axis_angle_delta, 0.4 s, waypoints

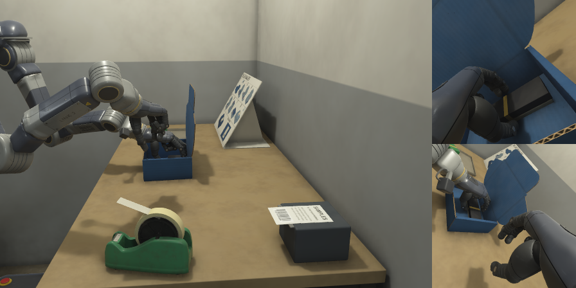R 583 -247 167, 14 22 -97, 51 82 26, 40, tips 15 19 125, 24 74 125, 6 74 126, -10 40 66, -21 39 59. L 632 -14 30, 38 2 -93, -92 -5 -38, 51, tips 15 -14 124, 24 -81 125, 7 -81 125, -10 -40 61, -22 -40 55. Base. Camera 671 -1208 422, 8 96 -27, 100 -9 -1

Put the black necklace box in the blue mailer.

right position: 0.0 0.0 0.0; thumb: 0.0 0.0 0.0; index: 0.0 0.0 0.0; middle: 0.0 0.0 0.0; ring: 0.0 0.0 0.0; little: 0.0 0.0 -0.1
left position: -0.1 0.1 0.4; rotation: 0.45 0.85 0.27 0.2; gripper: 6.1; thumb: 0.0 0.9 0.1; index: 0.0 0.0 -0.1; middle: 0.0 0.0 -0.1; ring: 0.0 0.0 0.3; little: 0.1 0.1 0.5
base: 0.0 0.0 0.0
